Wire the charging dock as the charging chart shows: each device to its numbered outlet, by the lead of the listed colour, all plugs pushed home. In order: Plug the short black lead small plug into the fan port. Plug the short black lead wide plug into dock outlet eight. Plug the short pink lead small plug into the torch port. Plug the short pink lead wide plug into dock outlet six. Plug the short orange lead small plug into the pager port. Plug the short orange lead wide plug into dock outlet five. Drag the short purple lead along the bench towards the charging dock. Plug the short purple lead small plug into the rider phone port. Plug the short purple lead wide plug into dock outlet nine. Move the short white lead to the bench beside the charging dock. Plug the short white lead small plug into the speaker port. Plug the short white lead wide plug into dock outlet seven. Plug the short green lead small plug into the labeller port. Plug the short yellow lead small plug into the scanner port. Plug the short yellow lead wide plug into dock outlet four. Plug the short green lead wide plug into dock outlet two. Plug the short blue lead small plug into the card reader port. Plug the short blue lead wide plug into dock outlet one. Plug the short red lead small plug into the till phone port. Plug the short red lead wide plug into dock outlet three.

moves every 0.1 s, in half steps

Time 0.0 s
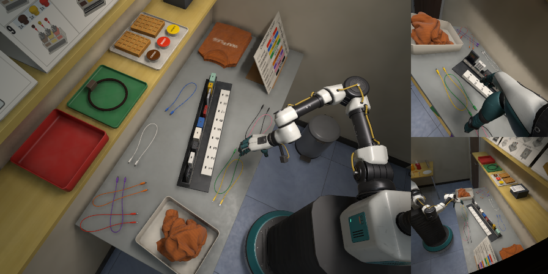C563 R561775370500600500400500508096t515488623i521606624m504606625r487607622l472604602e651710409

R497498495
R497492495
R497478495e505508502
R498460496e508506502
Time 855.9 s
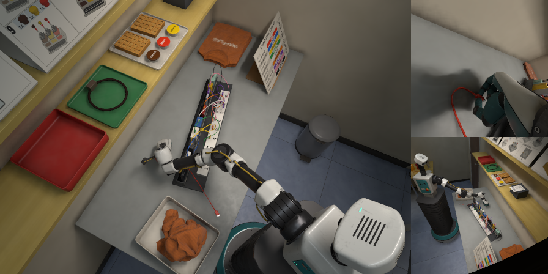C563 R453835397517598503466503594000t518536606i519555608m507545563r490543556l478542551e527752355

R503474497m500499504r500499503
R503476497l500499502
R503482497
hold
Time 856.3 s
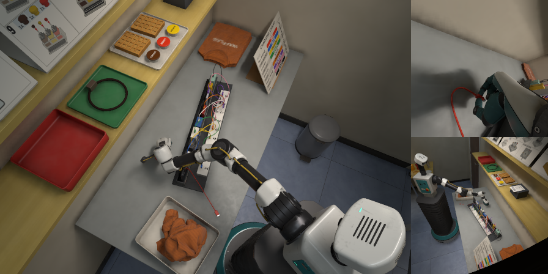C563 R453832398517598503466503594000t518536606i519555608m507544567r490542559l478540554e527747358

hold
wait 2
Rt501502499i501497499m500500501r500500501
hold
hold
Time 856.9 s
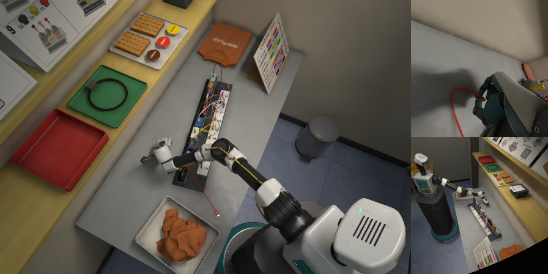C563 R453832397518598503466504594000t519536606i519555608m507544567r490542560l478540554e527746358

hold
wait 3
R504484492508490491500t500503499m500500499r500500499
R503472487516478482500
R502464483522470477500l501500499
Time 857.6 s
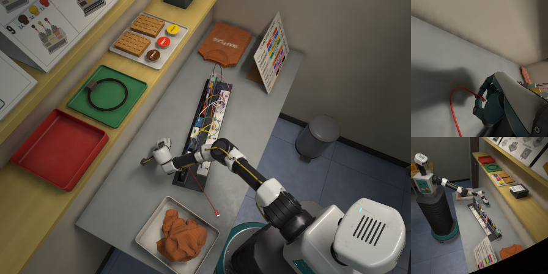C563 R453830397523597509460501592000t519536606i519555608m507544567r490542560l478540554e526746358

R503464485522470477500
R504464483522470477500
R504464483522470477500
R504464483522470477500
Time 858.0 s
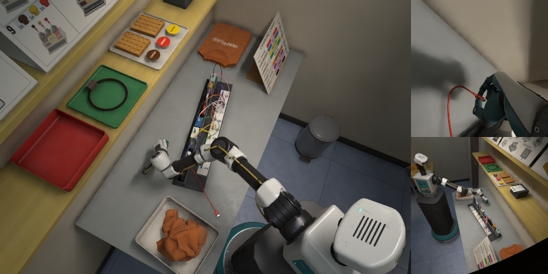C563 R454824395534589529442496581000t519536606i519555608m507544567r490542559l479540553e526744359

R504464483522472477500
R503462482525472477500
R505462481526474478500
R506460479526474478500
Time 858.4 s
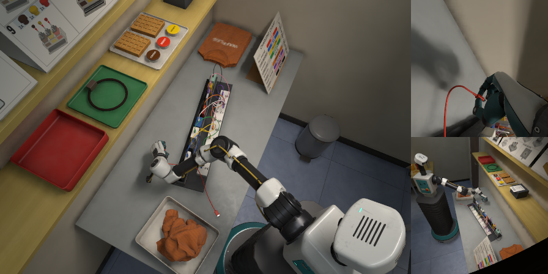C563 R454817392540577550426494567000t519536606i519555608m507544567r490542559l479540553e526743360

R506460482527474480500
R506458482530474480500
R507458481530476480500t500504498i500496498m500500499
R511456478532478482500t500503499r500501499
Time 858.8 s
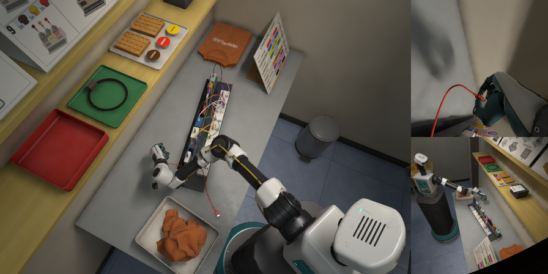C563 R454809390539559571415493552000t519536606i519555608m507544566r490542559l479540553e527742360

R512454477533478483500i500497499
R516454476534480485500
R518452475537480485500t501505498i501497498l500501499
R523450471538482487500i501496497m500501498r500500498
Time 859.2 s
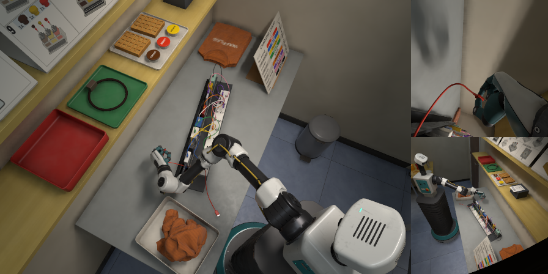C563 R457800386532537587408492537000t519536607i519554608m507544566r490542558l479541553e528741362

R525450471538484489500t501506497i501495497l500501498
R529448469538484492500t500507497m500501498r500501498
R530448470539486494500t500507496i501494497
R529446469540486495500m500500499
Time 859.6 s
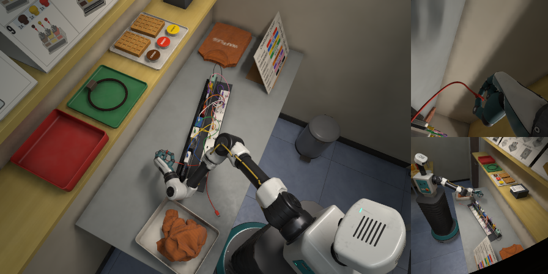C563 R461789380523511597403490524000t519537607i519554607m507545563r490543556l478542551e531741363

R530450470537488498500
R525452471533488499500
R522458474528488500500
R512474483518494500500
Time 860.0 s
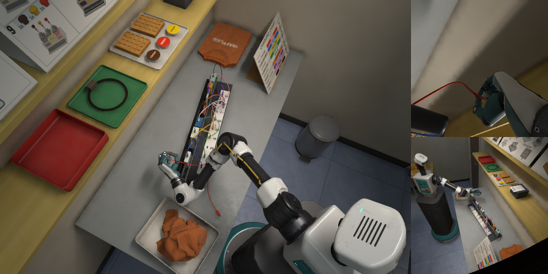C563 R466780375514488598402487513000t519537606i519554607m507545563r490543556l478542551e533741364

hold
Rt500504498i501496498
R499496498502500499500t500503499i500497499
R500496497m500500502r500499501l500500501
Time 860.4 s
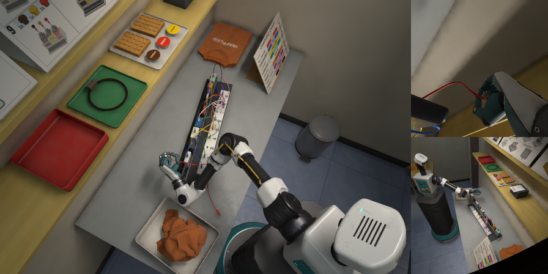C563 R466779374513485598402486511000t519537606i519554607m507545563r490543556l478542551e535743364

hold
Rm500499502r500499502l500499502
hold
hold
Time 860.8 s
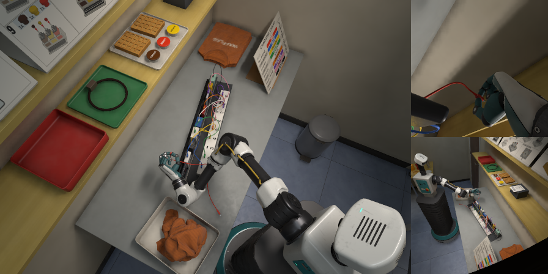C563 R466779374513485598402487511000t519536607i519554608m507544565r490542558l478541553e535743364

hold
hold
R499498498
hold
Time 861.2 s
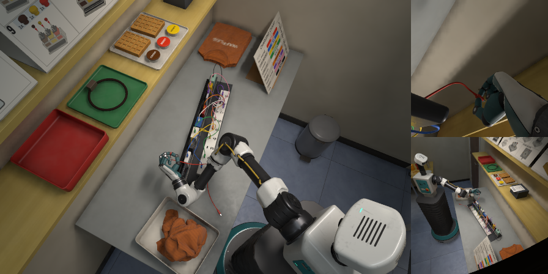C563 R466779374513485598402487511000t519536607i519554608m507544565r490542558l478541553e535743364

R499498498
hold
hold
hold
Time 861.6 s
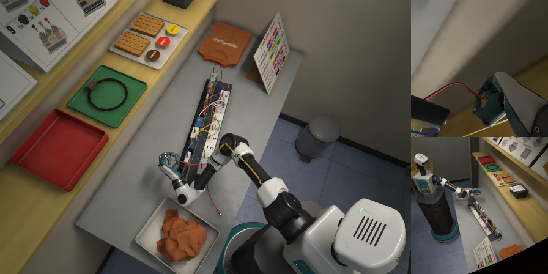C563 R466779374513485598402487511000t519536607i519554608m507544565r490542558l478541553e535744364

R499496496
R496496495500498500500 B500500499
R495496494 B500500498
R492496491 B500501496
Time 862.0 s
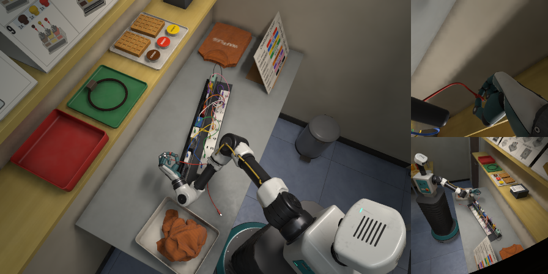C563 R466779374513485598401487511000t519536607i519554608m507544565r490542558l478541553e536744364

R491496486500498500500 B500501495
R490496485 B499501493
R487496482500496500500 B499501492
R486498483500496500500 B499501491
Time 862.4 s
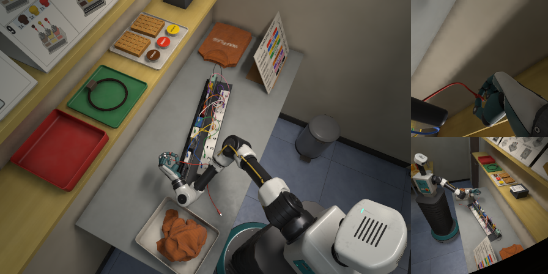C563 R466779374513485598402487512000t519536607i519554608m507544565r490542558l478541553e539749364

R483496480500494500500 B499501490
R477496477 B499501489
R477496475500494500500 B499502488
R476498473500494500500 B499502487
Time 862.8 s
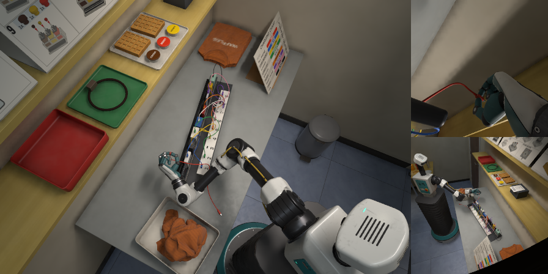C563 R466779374513485598402487512000t519536607i519554608m507544565r490542558l478541553e544755362

R474496469503492500500 B499502485
R471498467500492500500 B499502484
R468498467500492500500 B499502483
R466496466500492500500 B499502482
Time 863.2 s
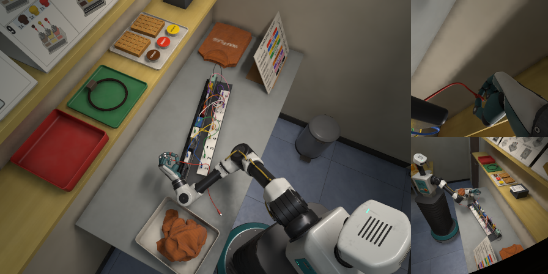C563 R466779374513485598402487511000t519536607i519554608m507544565r490542558l478541553e549763359

R466496463500492500500 B499502481
R465496461500492500500 B499502480
R463496460501492501500 B498503480
R461498459503490500500 B498503479
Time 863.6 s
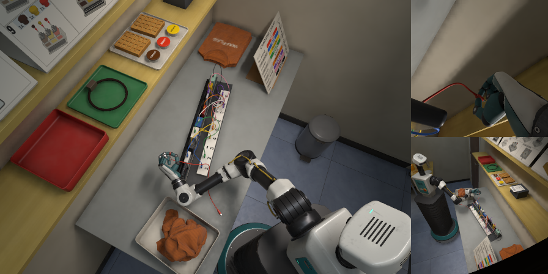C563 R466779374514485598402487512000t519536607i519554608m507544565r490542558l478541553e553770354

R461496457501490499500 B498503478
R461496456500490500500t500504498m500500501l501500500 B499503477
R456498453500488500500t500503498 B498503476
R456498452500488500500 B498503476
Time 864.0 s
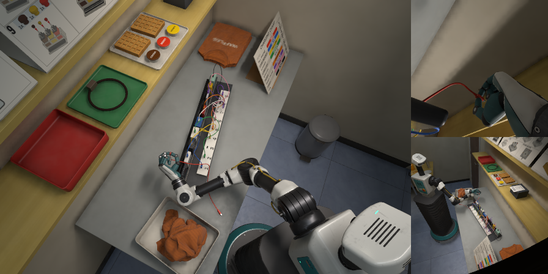C563 R466779374513485598402487511000t519536607i519554608m507544566r490542558l479541553e557777348

R456496453500488500500 B498503475
R456496452500490500500 B498503475
R456496451500490500500 B498503475
R454498451500488500500 B498503474
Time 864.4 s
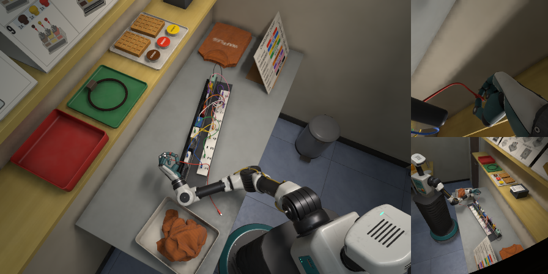C563 R466779374514485598402487512000t519536607i519554608m507544566r490542558l479541553e559781341

R453496452500488500500t500504498 B499504474
R453496451500488500500 B498504473
R454496448500488500500 B498503473
R453498449500488500500 B498503474
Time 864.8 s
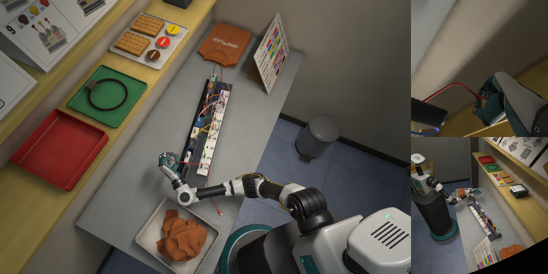C563 R466779374513485598402487511000t518536607i519554608m507544566r490542558l479541553e561784335

R452498450500488500500 B498503474
R452496449500488500500 B498504473
R454494449500488500500 B498503473
R456496449500488500500 B498503474
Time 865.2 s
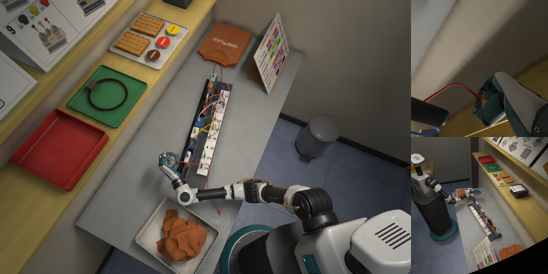C563 R466779374513485598402487511000t518536607i519554608m507544566r490542558l479541553e562785329

R455498450500490500500 B498503474
R456498452500490500500 B498504474
R455496453500488500500 B498504474
R457496452500488500500 B499503476
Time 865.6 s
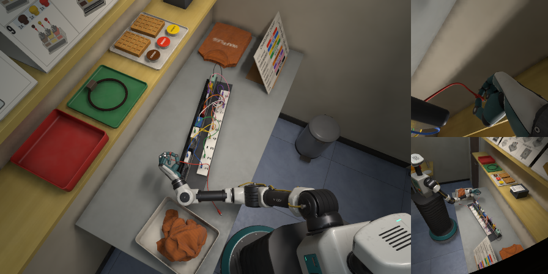C563 R466779374513485598402487511000t518536607i519554608m507544566r490542558l479541553e562785324

R459494455500490500500 B499503476
R459496455500490500500 B498503476
R460498457500490500500 B498503477
R464496457500490500500 B498503478
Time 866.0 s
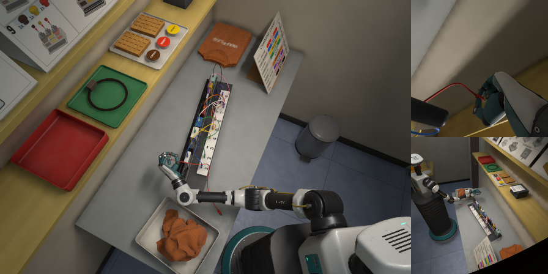C563 R466779374513485598401487512000t518536607i519554608m507544566r490542558l479541553e562784320

R463494457499490502500 B499503478
R464496458500490500500 B499502479
R465496461500492500500 B499502480
R466498464500492500500 B498502481
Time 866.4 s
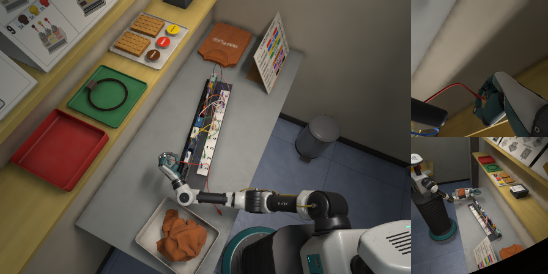C563 R466779374513485598401487511000t518536607i519554608m507544566r490542558l479541553e561783317

R469494466500492500500 B498503481
R471494465500492500500 B499502482
R474494468502492500500 B499502484
R473498470500492500500 B499502485
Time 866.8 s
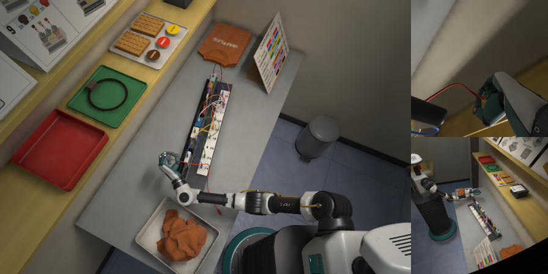C563 R466779374513485598402487511000t518536607i519554608m507544566r490542558l479541553e561781315

R477498473500494500500 B499502486
R480494474500494500500 B499502487
R482496477 B499502488
R483496479500496500500 B499501489
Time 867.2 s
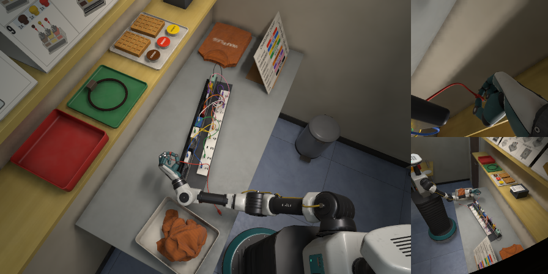C563 R466779374513485598401487511000t518536607i519554608m507544566r490542558l479541553e561780313

R485496480500496502500 B499501490
R486496484 B499501492
R490494487500496500500 B500501493
R492494487 B500501494
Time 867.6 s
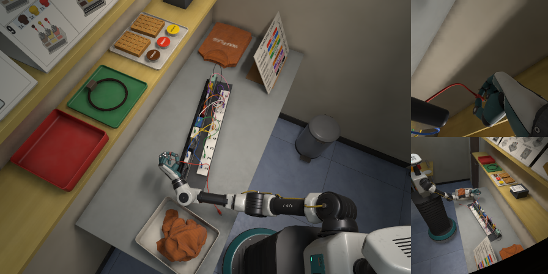C563 R466779375513485598402487511000t518536607i519554608m507544566r490542558l479541553e561779313

R493498489 B500501495
R495496491
B500500499
hold
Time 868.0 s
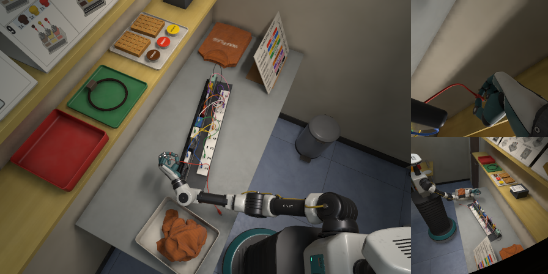C563 R466779374514485598402487512000t518536607i519554608m507544566r490542558l479541553e561778312

hold
hold
hold
E505502
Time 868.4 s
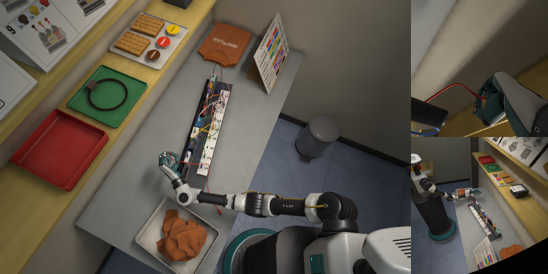C563 R466779374514485598402487512000t518536607i519554608m507544566r490542558l479541553e561778312

E526508
E559519
E593530
E617537
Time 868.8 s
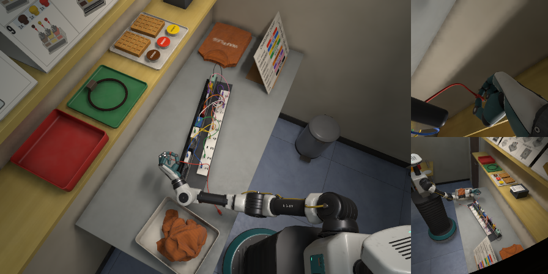C563 R466779374514485598402487512000t518536607i519554608m507544566r490542558l479541553e561778312

E624540
E612536
E582526
hold
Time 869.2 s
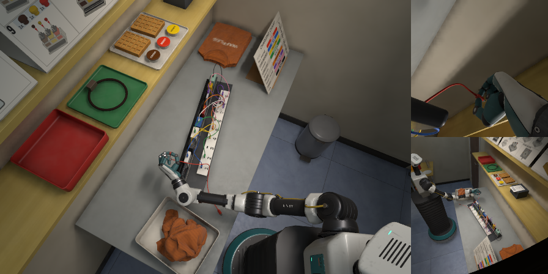C563 R466779374514485598402487512000t518536607i519554608m507544566r490542558l479541553e561778312

hold
hold
hold
hold
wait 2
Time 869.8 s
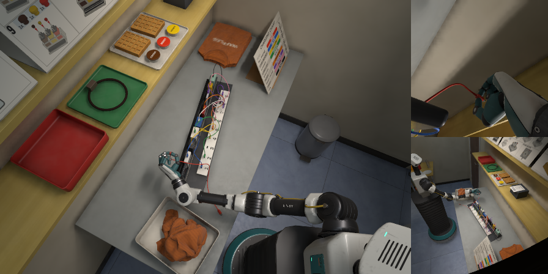C563 R466779374514485598402487512000t518536607i519554608m507544566r490542558l479541553e561778312

R522492488485508511500
R542490478468516521500
R554488473456518526500i501496498m500500499
R557488476455518524500t500505498i501495497m500501499r499500499l500501499
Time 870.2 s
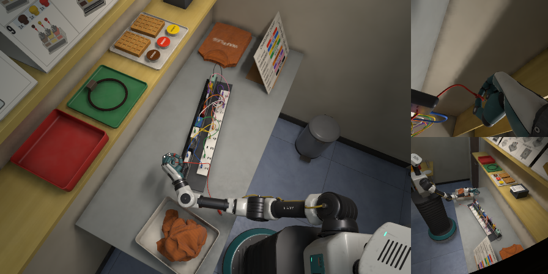C563 R472779372522504597405479522000t518536607i519554608m507544566r490542558l479541553e563781308

R559490479455518524500m500501498r499501498
R559492479453518523500t500507497i501494497l500501498
R561494481453516523500i501494496m500500498
R561498481453512523500t500508496i501493496
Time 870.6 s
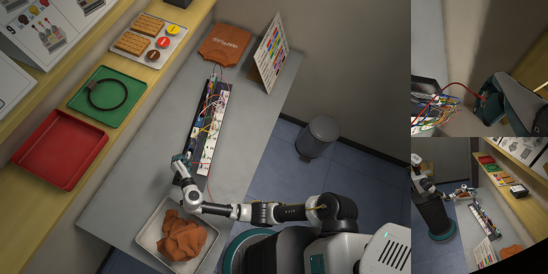C563 R484779368529538588412474540000t518537607i519554607m507545564r490543557l478542551e567784303

R565502479453510526500r500500499
R568504480453510526500
R570508480455510527500
R572512478457508527500
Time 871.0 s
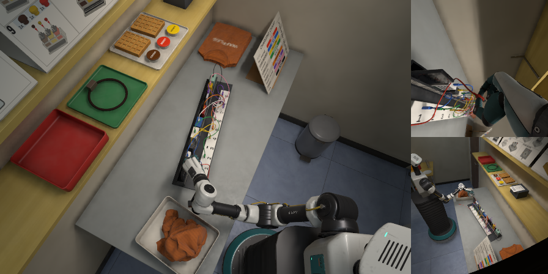C563 R497782363524569569420474554000t518537606i519554607m507545563r490543556l478542551e574788303

R573516480462506526500
R575518481465506524500
R574522487469504520500
R574528490471502515500t500505497i501495497
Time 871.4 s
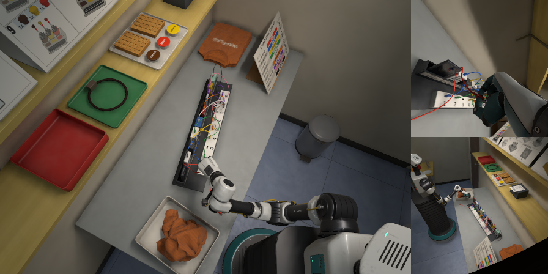C563 R511787359512586549426475562000t518537606i519554607m507545563r490543556l478542551e588793307

R573532494477500510500t500504498i501496498
R568534498480496505500t500503499
R565538501485492498500m500500501r500500501l500500501
R562540506486490491500i500497498m500500502
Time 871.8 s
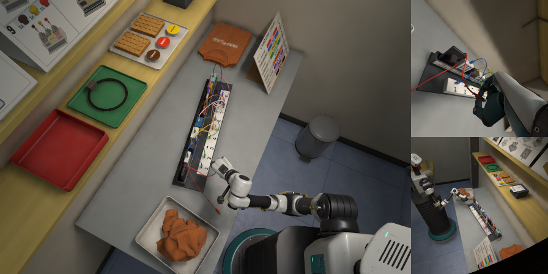C563 R524795359507593536425481564000t518536607i519554607m507545563r490543556l478542551e607794318

R560546508491486484500
R558546510493482480500t500504498r500500501l501499501
R556548512494474473500
R552548516495470467500i501496498
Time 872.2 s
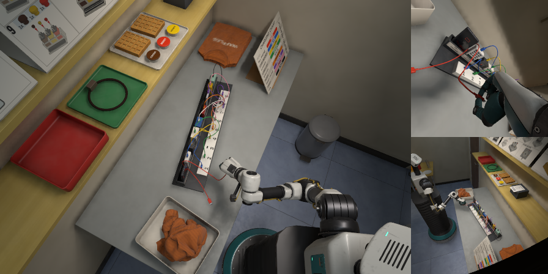C563 R537804361516593532416495554000t518536607i519554607m507545565r490542558l478541552e625787333

R543548518495466464500t500505497r500500499
R533548522493464466500t500506497i501495498m500500499l500501499
R522542521493466471500t500507496i501494497
R512534519493470477500r500501499
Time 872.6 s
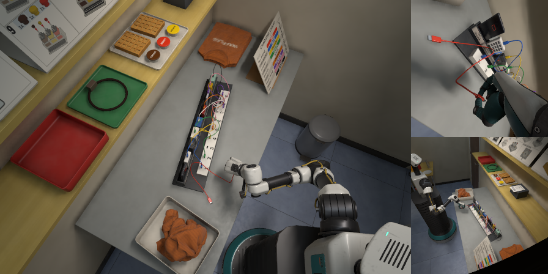C563 R545814366529589534407517533000t518536607i519554607m507545564r490542557l478542552e632774350

R504518510496482487500t500508496i501493496m500500499l500500499
Rt500507497
Rt500504498i501496498r500500499
Rt500503499i500497499
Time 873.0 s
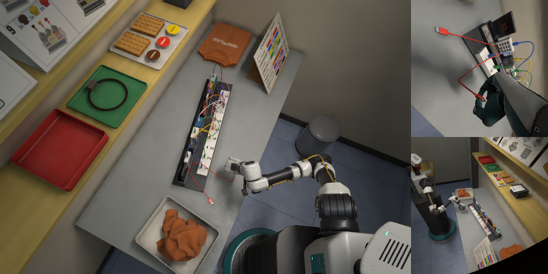C563 R546817367531588535406523525000t518537607i519554607m507545563r490543556l478542551e633770353

Rm500500501r500499501l501500501
Ri501497498
Rm500500502
hold
